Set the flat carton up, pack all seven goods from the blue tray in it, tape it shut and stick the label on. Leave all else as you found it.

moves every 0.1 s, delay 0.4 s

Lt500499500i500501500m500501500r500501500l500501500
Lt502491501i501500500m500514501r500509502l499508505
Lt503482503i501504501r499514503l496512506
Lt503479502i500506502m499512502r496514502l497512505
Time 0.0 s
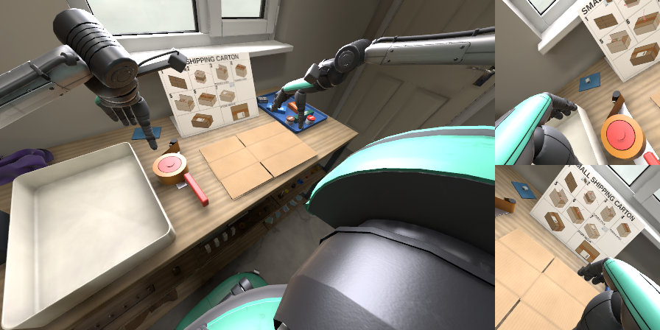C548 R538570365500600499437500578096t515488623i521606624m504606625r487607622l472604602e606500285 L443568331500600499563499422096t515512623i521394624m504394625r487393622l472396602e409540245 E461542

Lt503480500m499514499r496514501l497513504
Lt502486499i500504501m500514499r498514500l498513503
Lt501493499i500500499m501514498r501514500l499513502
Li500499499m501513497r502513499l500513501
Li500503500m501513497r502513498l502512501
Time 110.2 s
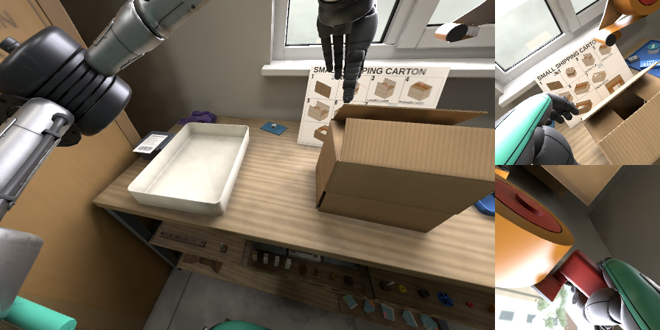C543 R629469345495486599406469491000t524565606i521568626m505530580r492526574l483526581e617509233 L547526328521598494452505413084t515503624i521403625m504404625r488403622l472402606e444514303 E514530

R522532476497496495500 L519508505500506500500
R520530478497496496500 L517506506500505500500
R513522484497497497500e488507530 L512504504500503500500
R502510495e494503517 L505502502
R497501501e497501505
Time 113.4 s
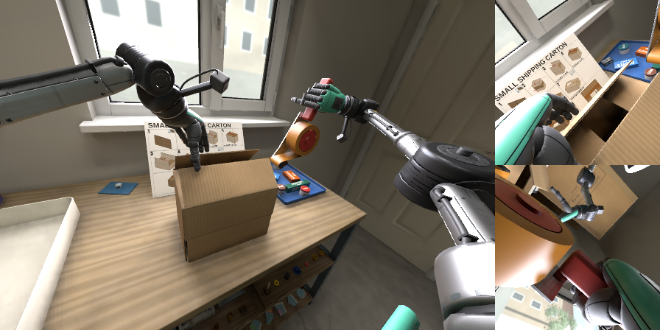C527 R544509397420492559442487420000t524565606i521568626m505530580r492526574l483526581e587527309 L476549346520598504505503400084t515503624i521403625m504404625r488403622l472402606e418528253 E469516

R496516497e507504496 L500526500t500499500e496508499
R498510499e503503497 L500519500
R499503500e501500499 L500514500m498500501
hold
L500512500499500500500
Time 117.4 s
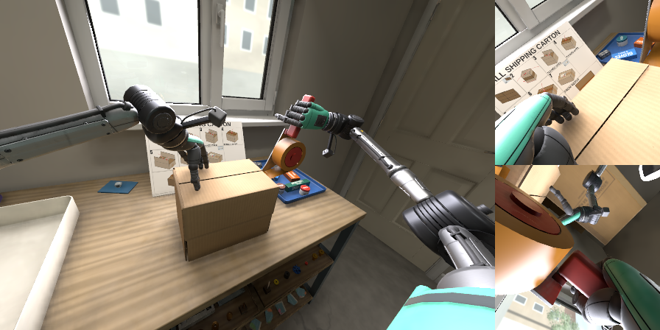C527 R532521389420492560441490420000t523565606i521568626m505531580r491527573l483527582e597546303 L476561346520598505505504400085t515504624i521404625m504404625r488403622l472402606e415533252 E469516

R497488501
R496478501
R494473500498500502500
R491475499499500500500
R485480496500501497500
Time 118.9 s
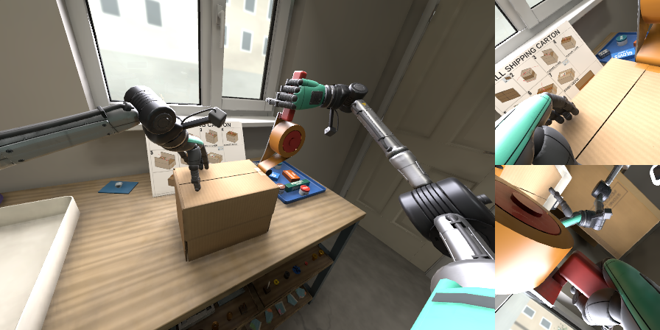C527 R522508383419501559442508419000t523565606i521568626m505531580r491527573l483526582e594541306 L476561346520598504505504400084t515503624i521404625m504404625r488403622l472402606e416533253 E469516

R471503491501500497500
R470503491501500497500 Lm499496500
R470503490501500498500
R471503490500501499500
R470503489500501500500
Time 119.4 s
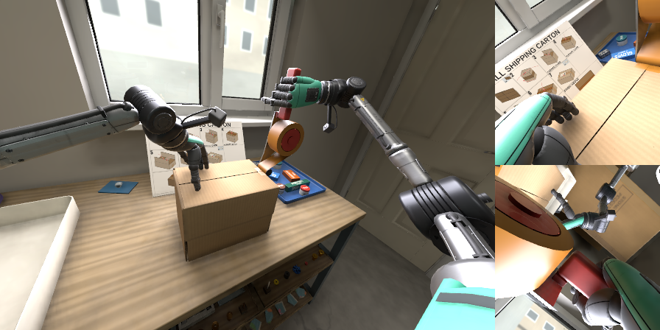C527 R517507381419504559442514420000t523565606i521568626m505531580r491528573l483527582e594541306 L476561346520598504505504400084t515503624i521404625m504404625r488403622l472402606e415533253 E469516

R470502489499500501500
R470501488498500502500 Lt500499500
R469501488498501503500m501501495 Lm500496501
R469503489498501502500 Lt499498500
R473506492499501500500e499500500 Lm500497501
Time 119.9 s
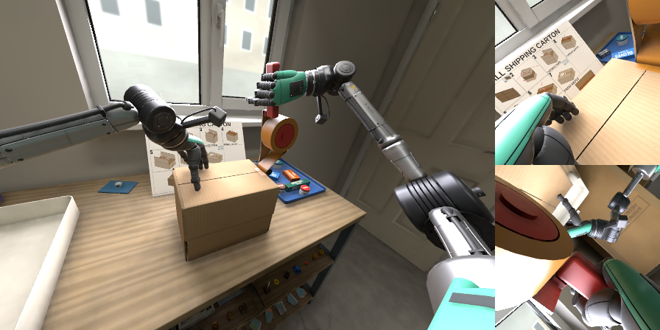C527 R505508374420511559445528421000t523564606i521567626m505530579r491528574l483528583e591539308 L476561346520598504505503400085t516504624i521404625m503404625r488403622l472402606e415533253 E469516

R476506492501501499500
R477506492501500498500
R484505496501500499500 Lt497499501m500498501
R493505501 Lm500499500
hold
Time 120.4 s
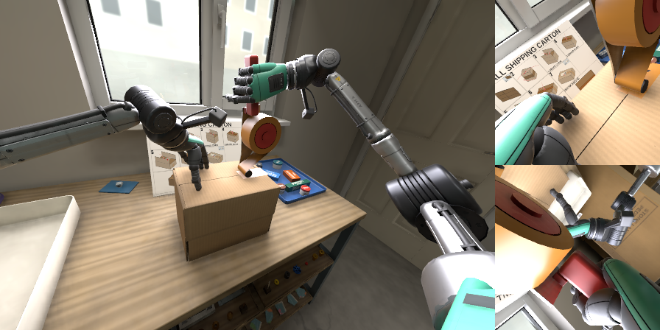C527 R491507367421514560446532422000t523565606i521568626m505531580r491527573l483526582e588537310 L476561346521598504505503400085t517503624i521404625m504402625r488403622l472402606e416533253 E469516

Lt497499500
L501509500t498498500i500504500m500501500r500503500
L503497495t499493499i500510500m500508500r500509500l500505502
L507484489t499490499i500513500m501512500r500512500l501508503
L513481478t500490499i500513500m500512500r500512500
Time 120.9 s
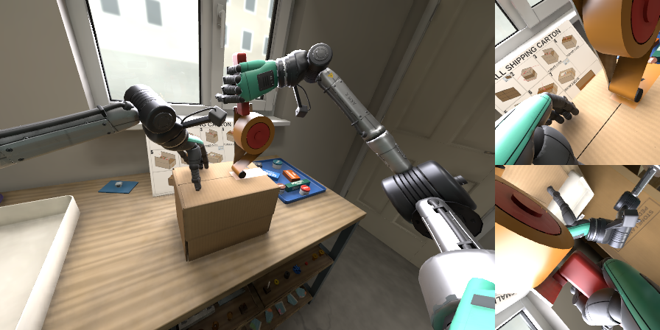C527 R486507365421515560447534422000t523565606i521568626m505531579r491527573l483526582e586536311 L476561346521598504505503400085t516503625i521404625m504403625r488403622l472402606e416533253 E469516

L518489467502500500500t500488500i500513500m500512500r500512500l500509502e489491491
L518496466506497503500t500488500i500512500m500512500r500512500l500512501
L515499470511494506500t500489500i500511500m500512500r500512500l500513500
L512502478515493508500t500490500i500505500m500512500r500506500l500510500
L509503485517492509500t500491500i500504500m500505500r500505500l500509500
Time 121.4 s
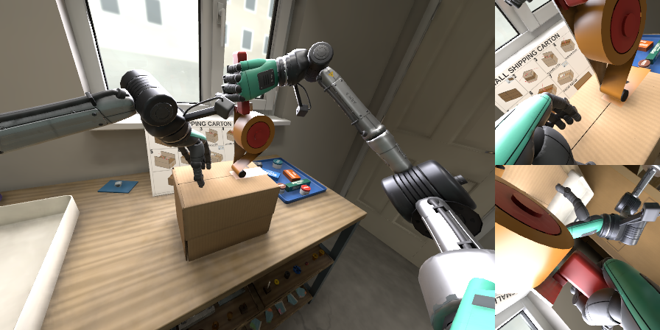C527 R486507365421515560447534422000t523565606i521568626m505531579r491527573l483526582e586536311 L480556338520598505505504400060t515492624i521419625m504415625r488417622l473410609e415531251 E469516

L507503488517491509500t500498500m500504500r500503500l500505500
L507503489517491508500t500497500m500502500l500504500
L507504489517491508500i500502500
L507506490517491509500t501489498i500506499m500504499l500501500e517492510
L505509492517491509500t500499500i500501500m500501500
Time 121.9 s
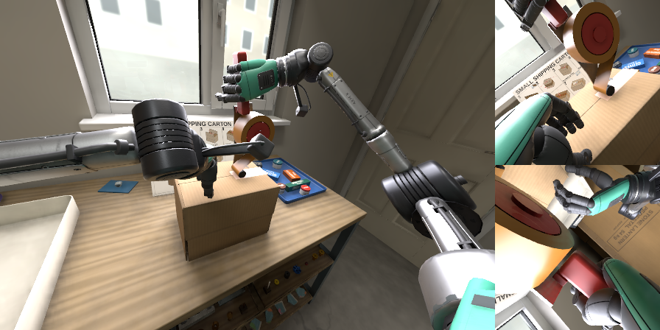C527 R486507365421514560447534422000t523565606i521568626m505531579r491527573l483526582e586536311 L486556326506595531515530406029t515476624i521432625m504431625r488430622l472428609e411527248 E469516

L504513494516492508500i500498500m500499500
L501516499510495505500
L499518504504498503500m500499500
L497517506e504506503
L497514505e501503501
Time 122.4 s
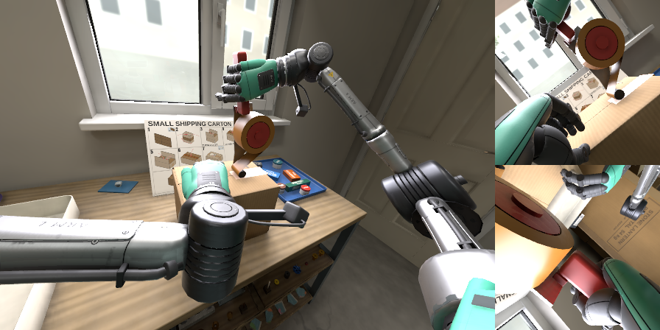C527 R486507365421515560447534422000t523565606i521568626m505531579r491527573l483526582e586536311 L488558322484579559522561424021t516471624i521436625m504434625r488432622l472430609e418524252 E469516

L498508503
hold
hold
Lm500502500
R497505501
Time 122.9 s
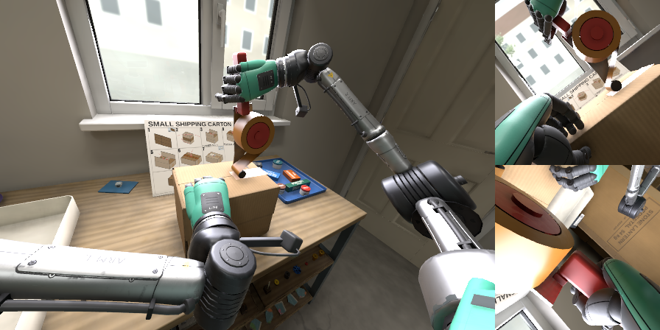C527 R486507365421515560447534422000t523565606i521568626m505531579r491527573l483526582e586536311 L487565323479574564522567430026t515473624i521433625m504432625r488432622l472430609e422527255 E469516

R488507496499501499500 L500504501
R479508491500502498500 L500505501m500503500
R473508489501502497500
R473508489501501497500 L499505502i500501500
R472508489502500498500 Lm501505499
R473508489502500498500
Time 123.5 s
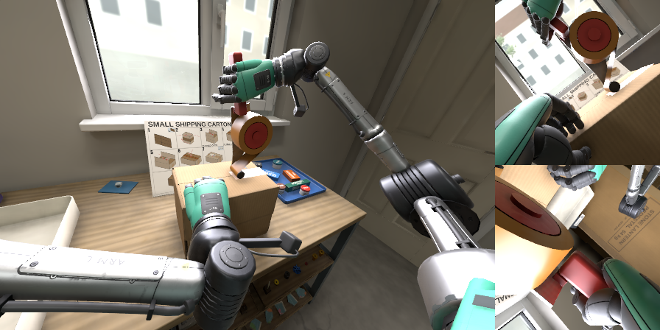C527 R483508363422516560447535422000t523565606i521568626m505531579r491527573l483526582e585536311 L487566323479574564522568430027t515474624i521432625m504431625r488432622l472430609e422527255 E469516

R472508489502501498500 Li501502500m501506499
R472508489501501498500
R472507489501500498500 Li500503500m500507499
R473507489502500498500
R473508489502500498500 Lm500508499
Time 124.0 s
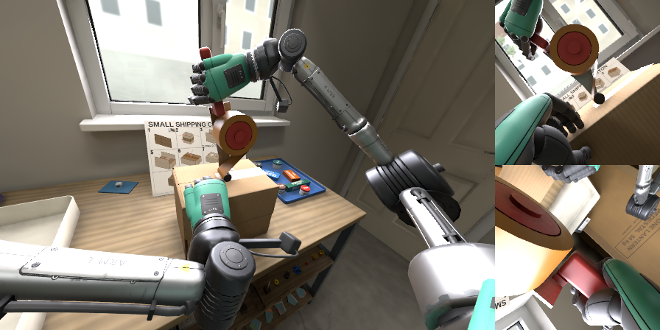C527 R470509356424520562450542425000t523565606i521568626m505531579r491527573l483526582e579534315 L487566324479573565522568430028t515474624i521432625m504430626r488432622l472430609e422527255 E469516

R473508488502500498500 L500505501498500499500
R473508488502500497500 Lm500508499
R473508489502500497500
R473508489502500497500 Lm500509498
R473508489502501497500
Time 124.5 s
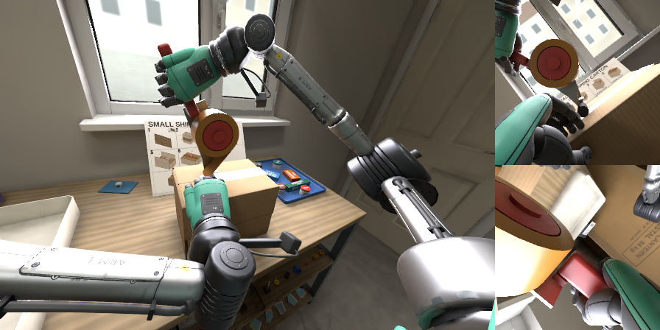C527 R456511349426523563453549427000t523565606i521568626m505531579r491527573l483526582e569530317 L487566324479573565522568430027t515474624i521433626m504431626r488432622l472430609e422527255 E469516

R473508488502501498500e481492500
R473507488502500498500e481492499 Lm501510497
R473508488502500497500
R474510489502500496500
R475511489503500494500 Li500502499m500510497
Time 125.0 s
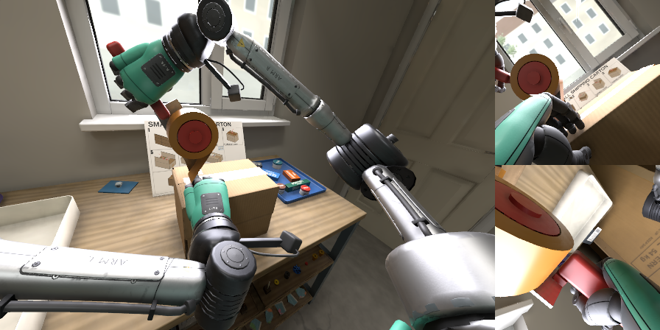C527 R442513341428527564459558429000t523565606i521568626m505531579r491527573l483526582e557525318 L487565323479573565523568430027t515474624i521433626m504431626r488432622l472430609e422527255 E469516

R475512489504501493500
R475514488504501493500m501500494
R476515489505500493500 Lm500510497
R478514490506500491500i499488497 Li499501500
R480516489506500489500m501500494 Lm500510497
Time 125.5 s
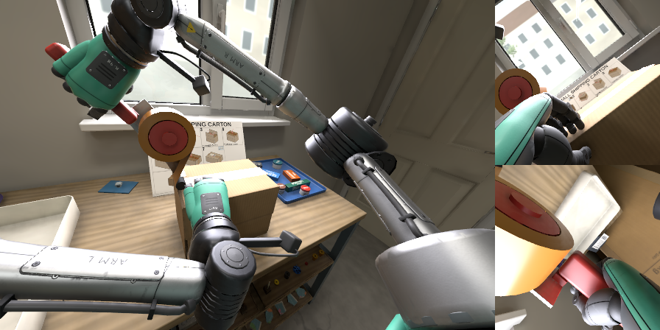C527 R429517334431531565467566433000t523565606i521568626m505531579r491527573l483526582e544519316 L487565324479573565523568430026t515474624i521433625m504432626r488432622l472430609e422527255 E469516

R482518489506500488500t501511491
R483520490506500487500
R484521491507500487500 Li501500500
R485522492507500486500
R487524492506500486500 Lm501511497
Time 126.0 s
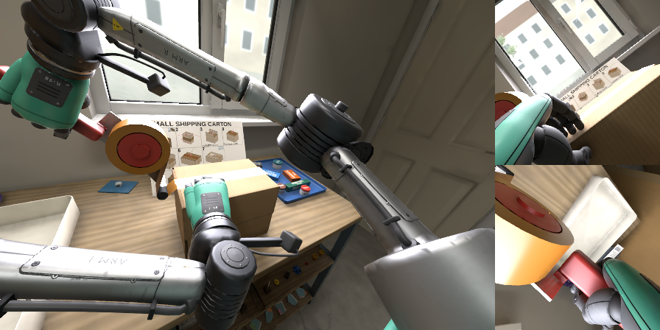C527 R416527327437536569480578441000t524566606i521569626m505532579r491527573l483526581e527515311 L487565324479573565522568430026t515474624i520434625m504432625r488432622l472430609e422527255 E469516

R488525493506500486500
R490526494507500486500
R492524495507500487500 Li500499500
R496515497504500492500
R500505499501500496500
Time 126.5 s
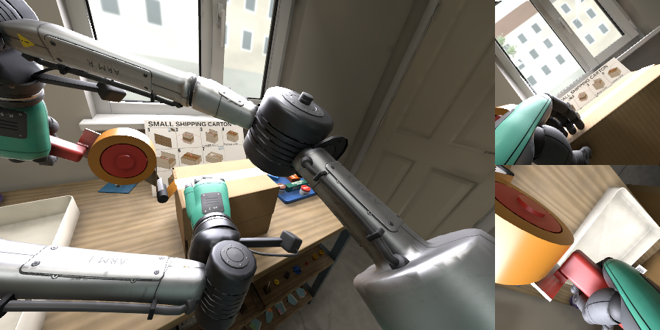C527 R409538324445540573497587450000t524566606i521569626m505532579r491527573l483526581e515514305 L487565324479573565522568430026t515474624i521433625m504432625r488432622l472430609e422527255 E469516

hold
R501499500500500498500
R501500501500500497500
R505501503502500495500
R509502504503500492500 L500507500
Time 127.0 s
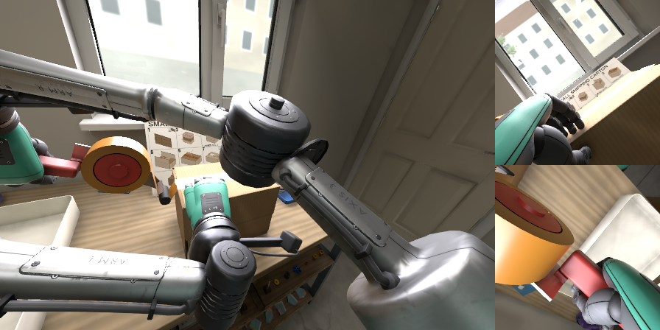C527 R407547322450541576508590457000t524566606i521569626m505532579r491527573l483526581e506516299 L487565323479573565523568430026t515474624i521433625m504432625r488432622l472430609e422527255 E469516

R512502505504501491500
R511503505503501492500 Lm500512497
R508502505502500494500
L500507501
Rl504499496
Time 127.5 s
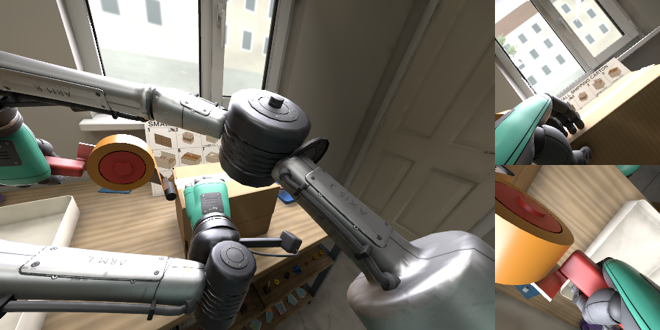C527 R409548323453542578514590460000t524566606i521569626m505532579r491527573l483525581e506516299 L487565323479573565522568430026t515474624i521432625m504432625r488432622l472430609e422527255 E469516

hold
R503501502l504499495
R503509502
R503518502 Lm500513496
R502523502
R502522502
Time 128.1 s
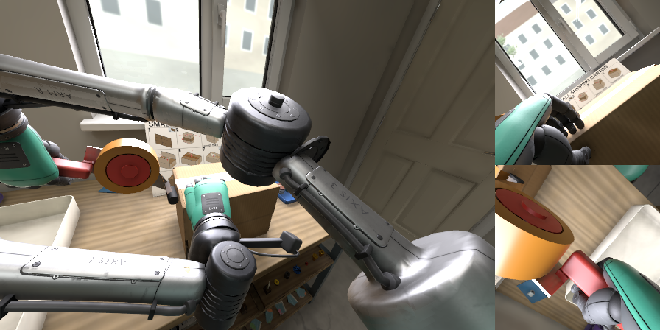C527 R411548324455542579517590461000t524567606i521570626m505532579r492527573l483524579e507515299 L488565324479573565522568430027t515474624i521432625m504432626r488432622l472430609e422527255 E469516

R503513502
hold
hold
R509488506497499503500
R515475509494499511500 Lm500513496
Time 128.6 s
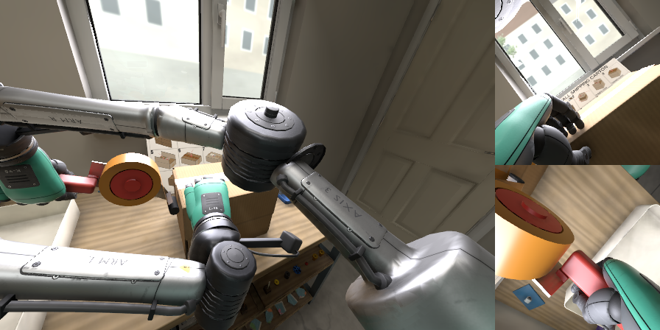C527 R411558324456542579517590461000t524567606i521570626m505532579r492527573l483524578e507519300 L488565324479573565522568430026t515474624i521432625m504432625r488432622l472430609e422527255 E469516

R519469512492499514500
R520470512492498514500
R521472512492498514500
R522473513491499514500 Lm501514496
R523473514491499514500
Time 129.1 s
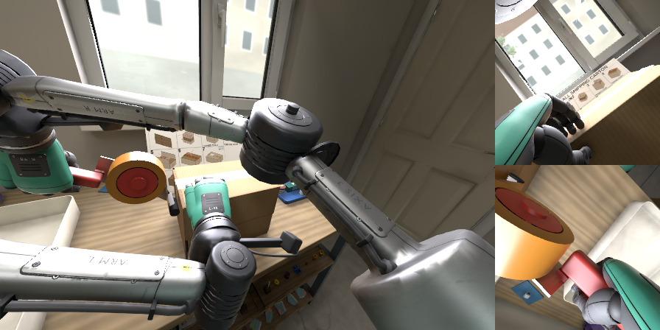C527 R415550326449541576502589454000t524567606i521570626m505532579r492527573l483524578e517518307 L488565324479573565522568430026t515474624i521432625m503432625r488432622l472430609e422527255 E469516

R521475513492499513500
R514484508495499508500
hold
hold
hold
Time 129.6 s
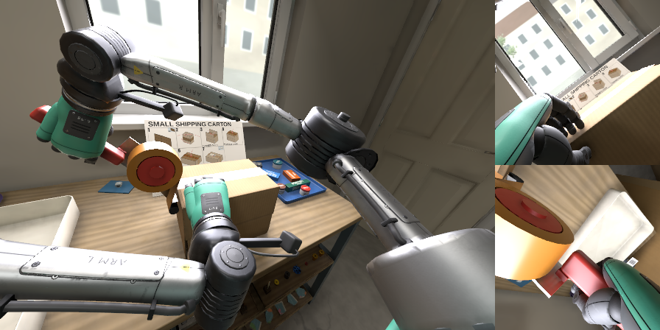C527 R426535332437536569477577440000t524567606i521570626m505532579r492527573l483524578e538521316 L487565324479573565522568430026t515474624i521432625m504432625r488432622l472430609e422527255 E469516

R485487492500500499500 L500498500t500503500i500497500m501510497r500497500l500496500
R472473485499500501500 L501490499t500509500i500492500m501504498r500491500l500491500
R480458488496499505500 L502483496t500514500i500486500m501499498r500488500l501489500
R500449498494499509500 L503479492t500517500i500484500m500482502r500487500l500484499e499489497
R513444505494500512500 L507480489t500518500i500483500m499474503r500485500l501487499e502488498
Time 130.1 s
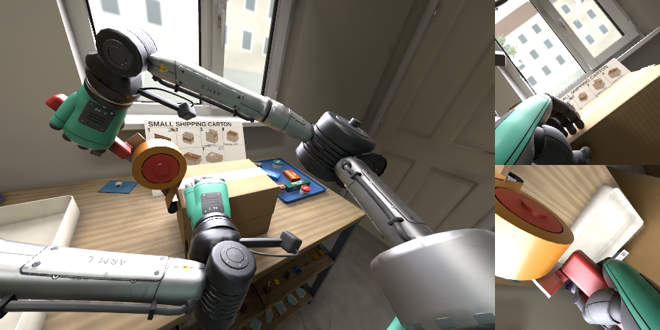C527 R426534333436535569475575439000t524567606i521570626m505532579r492527573l483524578e540521316 L487565324479573565522568430026t515474624i521432625m504433625r488432622l472430609e422527255 E469516

R514449507493499512500 L506484488500499500500t500518500i500485500m499470502r500481500l500487497
R509470508491494512500 L493494485497497496500t500515500i500483499m500478501r500480500l500488495
R503492508489489512500 L479503482494494491500t500517497i500483497m500479498r500484498l499486493
R498504505488487513500 L473506481493493489500t501514494i500483493m500484495r500483494l499483490e475509487
R495502500487487514500 L472504480493494490500t500517492i499488493m500480490r500483491l499483488e475508484
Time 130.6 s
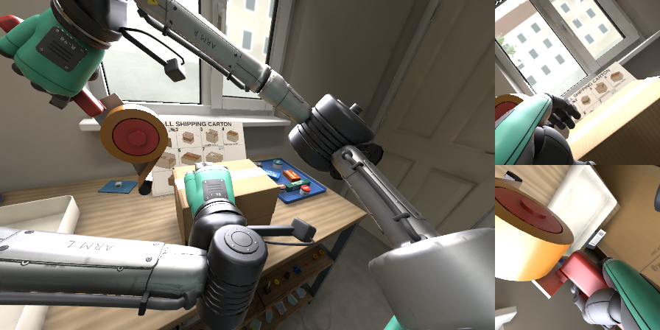C527 R423507331429529565462562431000t524567606i521570626m505532579r492527573l483524578e535515313 L489556319479574564523567429074t515499625i521408626m504412626r488408622l473408608e422522254 E469516

R492497491485487516500 L471500479494495492500t499514492i500488492e473506480
R488494484483488518500 L469497480495495493500t498509495m500491495r500493496e472505477
R487491482481491519500 L468494481495495494500i500495497e473503475
R487489484480493519500 L468494481495496495500t501501499r500499499e475503473
R488487488479495519500 L469492482496497495500e475504470
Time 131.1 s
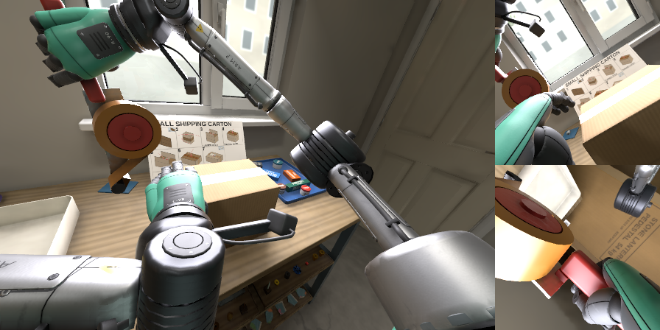C527 R421504330411519541467533412000t524567606i521569626m505532579r492527573l483524578e538529317 L476558308487584553541553426096t515524617i521384618m504382618r488381614l473388597e409527246 E469516

R489486492478498518500 L469490483496497495500e476502467
R490488498476501516500 L468489483497497496500
R491490502475504515500 L468489484497497496500l499496497
R492496508475506513500 L468489484497497496500
R492500512475507512500 L468488484497497496500l499496497
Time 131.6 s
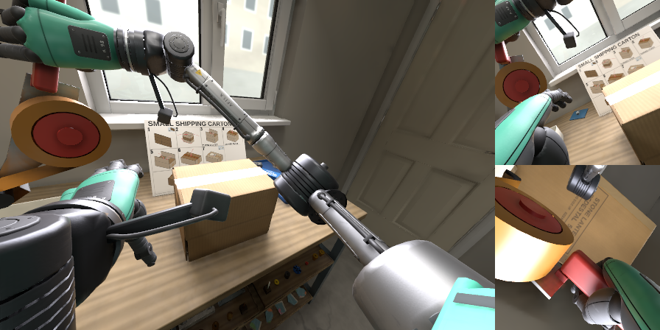C527 R414497323404498527473486405000t524567606i521569626m505532579r492527573l483524578e533546317 L460554299493589545551542425096t515528614i521379615m504379616r488378612l473387596e395528230 E469516

R492506515474509510500 L469488484497497496500l500497497
R492511517474511507500 L469489484497497497500l500498498e489501460
R493517518474512504500 L470489483497497497500e491500459
R493524518473511503500 L471489483497498497500e495500460
R494532519473512500500 L472490482498498497500
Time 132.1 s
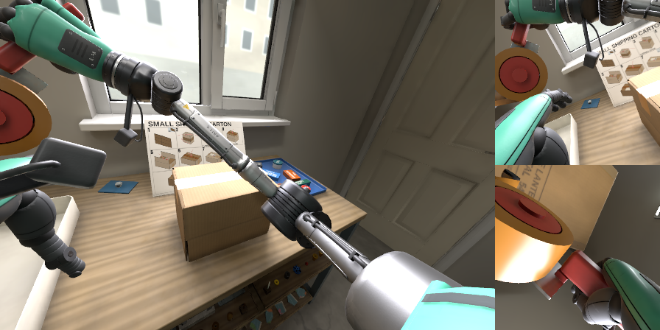C527 R410496328408491539473443422000t524567606i521569626m505532579r492527573l483524578e530556314 L444549291497591541558535426096t515528614i521379615m504379616r488378612l472383593e387530214 E469516

R493539519473513497500 L472491481498497497500
R495545517473513494500 L473492479497497497500
R495551511473511492500 L475493479497498497500
R496554505474510489500 L477495478498498497500
R498556498476509488500 L479497477498498497500
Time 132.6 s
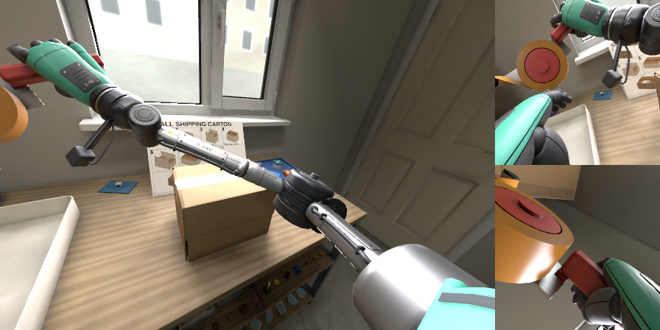C527 R406510339419511557463414465000t524567606i521569626m505532579r492527573l483524578e535550317 L428543282501593536563528427096t515528614i521379615m504379616r488378612l472382591e383531192 E469516

R499555492477507487500 L480498476498498498500
R500555488477506487500e494502498 L482499475498499498500
R502553485478505486500e494501498 L484500475498499498500
R503552482479503486500e494502498 L485501476499498498500
R504546479481501487500e495502498 L487501478499498498500
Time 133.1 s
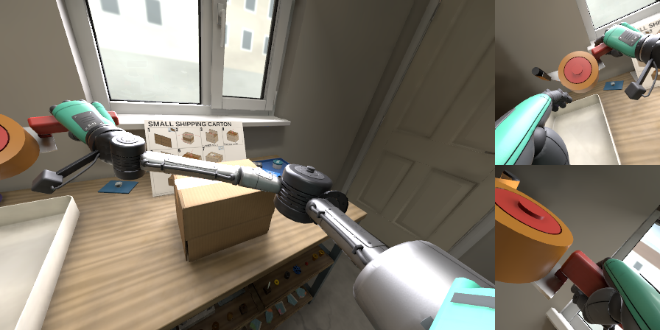C527 R404541342436551558446417513000t524566606i521569626m505532579r492527573l483524578e534547317 L415541270506594532567520429096t515528614i521379615m504379616r488378612l472382591e385534172 E469516

R505540478483501488500e495503498 L488502479498499498500
R505536477484500489500e495503498 L489502480498499498500
R505535478485499490500e497504499 L490503485
R504521486490500494500e499502499 L492506511
Re501501500 L494509539
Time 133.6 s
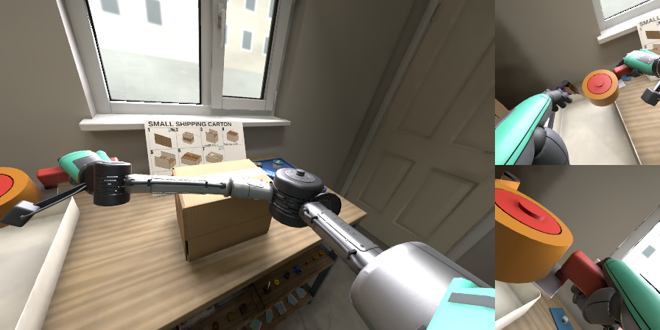C527 R406571333456582537429443542000t524566606i521569626m505532579r492527573l483524578e530549316 L407541257508595530570516430096t515528614i521379615m504379616r488378612l472382591e393536153 E469516

R500498501498500500500 L494511556
L494512560
L494511560e479499558
R501497499498500502500 L495511559
R501497499 L495510558
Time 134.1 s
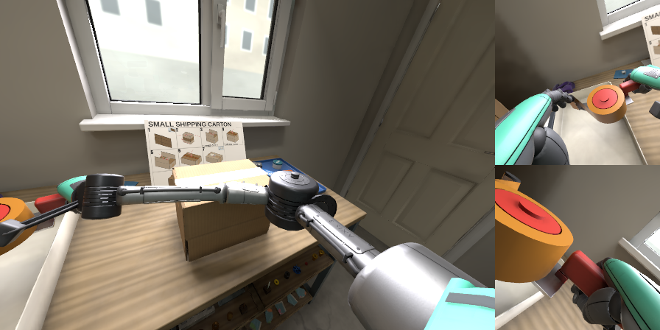C527 R408583325467591524423459550000t524567606i521569626m505532579r492527573l483524578e528550315 L402545263510595529570514430096t515528614i521379615m504379616r488378612l472382591e393536154 E469516

R501498500498500502500 L496511553
R500498500 L497507533
hold
L501498500
hold
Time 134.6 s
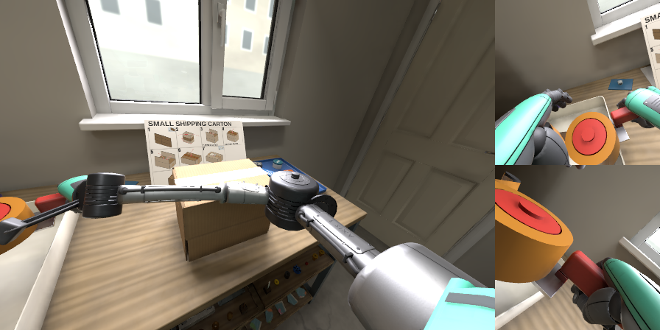C527 R408583325466591523424459550000t524567606i521569626m505532579r492527573l483524578e528550315 L398552297510596528570513430096t515528614i521379615m504379616r488378612l472382591e383536189 E469516

hold
hold
hold
L500499500
R501498499499500502500
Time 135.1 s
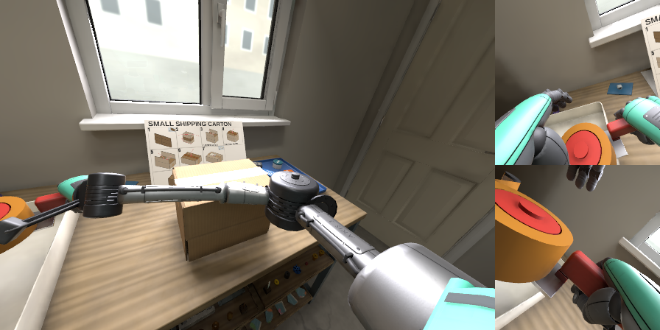C527 R408583325466591523424459550000t524567606i521569626m505532579r492527573l483524578e528550315 L398552300509595529570514430096t515528614i521379615m504379616r488378612l472382591e383537192 E469516

R501498499
hold
hold
E507501
E529502
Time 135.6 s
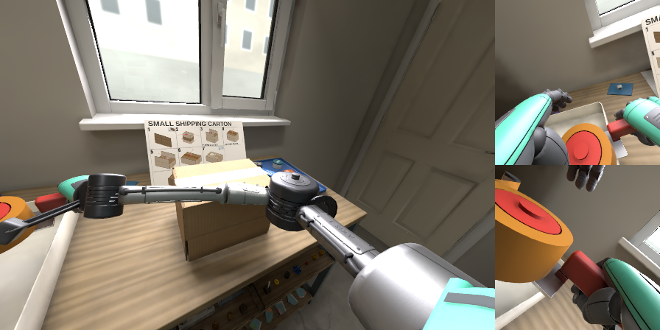C527 R408583325465591523424458550000t524567606i521569626m505532579r492527573l483524578e529551315 L398552300509595529570514430096t515528614i521379615m504379616r488378612l472382591e383537192 E469516

E561504
E595506
E622508
E637509
E638510
R500498499499500501500 E624509
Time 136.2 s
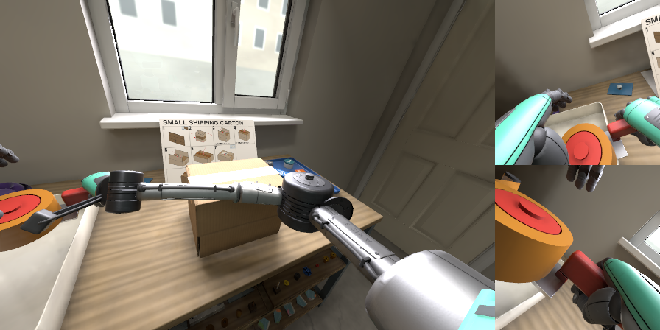C528 R419582334467591526430458557000t524567606i521569626m505532579r492527573l483524578e537550312 L406552310512595528563514424096t515528614i521379615m504379616r488378612l472382591e380536204 E475516

E598507
E562504
hold
hold
hold
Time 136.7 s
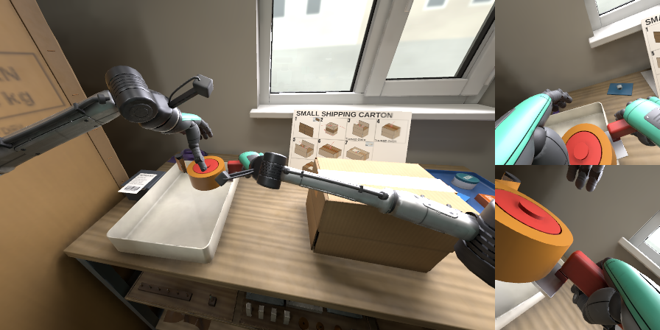C532 R504581361491591540480458589000t524567606i521569626m505532579r492527573l483524578e583549270 L479550350527595514502514401096t515528614i521379615m504379616r488378612l472382591e393535283 E514519

hold
hold
hold
L500510503502503498500
L499521506504505497500
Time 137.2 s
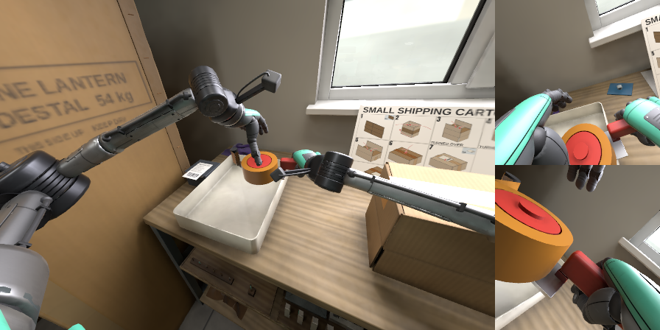C531 R532581357499591541499459591000t524567606i521569626m505532579r492527573l483524578e591549252 L506550352529595508481514403096t515528614i521379615m504379616r488378612l472382591e408535304 E527520

L499526505503504497500
L499526502502503498500
L500526500
L500523499
L500514499
hold
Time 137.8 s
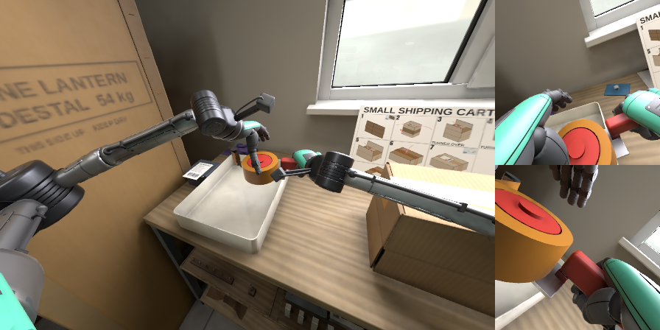C531 R532581357499591541499459591000t524567606i521569626m505532579r492527573l483524578e591549252 L506559354533594510477518405096t515528614i521379615m504379616r488378612l472382591e404538302 E527520

hold
hold
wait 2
L499499500
hold
hold
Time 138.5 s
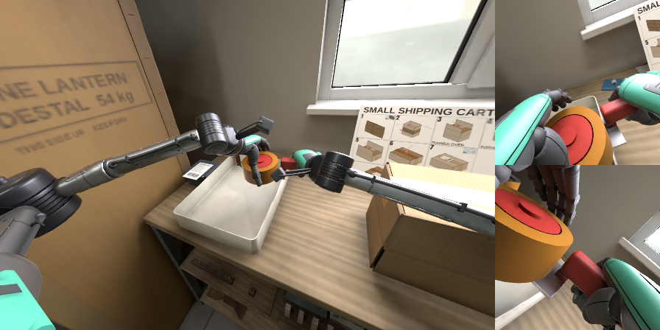C531 R532581357499591541499459591000t524567606i521569626m505532579r492527573l483524578e591549252 L506567354533594510476519405096t515528614i521379615m504379616r488378612l472382591e402541301 E527520

hold
Lt486498501i501505504m500506505r499505505l497507506
Lt487488506i501513506m499512504r499513505l497505505
Lt487489504m500513504r499513505l497509507
Lt489502496i500513505m500513503r500513504l496511507
Lt492499498i500513503m500510503r500513503l497511507
Lt495489503i500513503m500510502r500513503l500511506
Lt499484507i500514503m500511502r501513502l502511505
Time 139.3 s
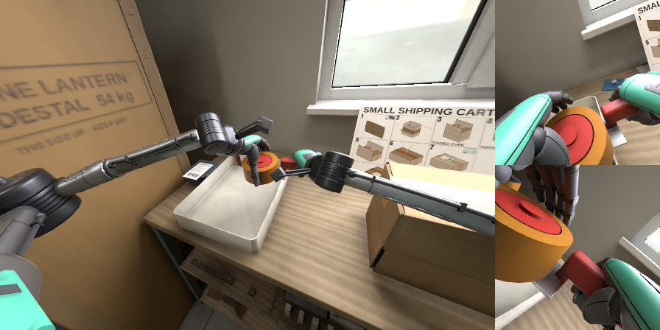C531 R532581357500591541499459591000t524567606i521569626m505532579r492527573l483524578e591549252 L506567354533594510476519405096t505525616i522385618m504385620r487384616l469387596e402541300 E527520

Li500513502m500512501r501513501l503511504
Li499513502l503511503
Lt499481507i499512501m500510500r501511501l503511503
Li499511501l503511502
Lt499484507l504511502
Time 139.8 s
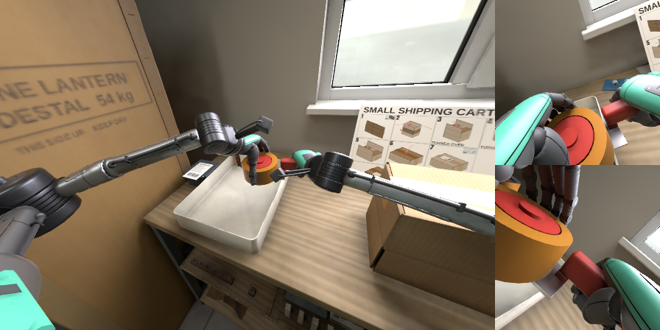C531 R532581357500591541499459591000t524566606i521569626m505532579r492527573l483524578e591549252 L506567354533594511476519405096t497523615i522398623m504397623r487400620l467403606e402541300 E527520

R500498500500500500500t501508493i499491498m500500495r500500497l503499497
Rt500503498i500497500m500500499r500500499l501500499
Rt501500500i500501500m499500500r500501500l500501500 Lt496483506i499510501m500508500r501509501
Rt500499501i500501500m500501501r500501500l500501501 Lt495484505m500509500
Rt500499501i500502500m500502501r499502500l500501501 Lt494484505
